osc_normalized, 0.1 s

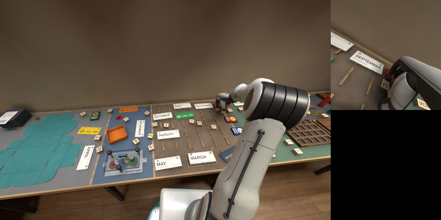R 714 -223 779, 0 1 -100, 100 -2 0, 23, tips 23 36 155, 24 98 157, 9 62 105, -14 57 93, -30 55 84. Base. Camera 24 158 1433, 72 3 -69, 3 -100 0

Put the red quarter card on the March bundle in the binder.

[-0.003, -0.001, 0.057, 0.000, 0.000, 0.000, 0.62, 0.000, 0.000, 0.000, 0.000, 0.000, 0.000, 0.000, 0.000, 0.000, 0.000, 0.000, 0.000, 0.000, 0.000, 0.000, 0.000, 0.000, 0.000]
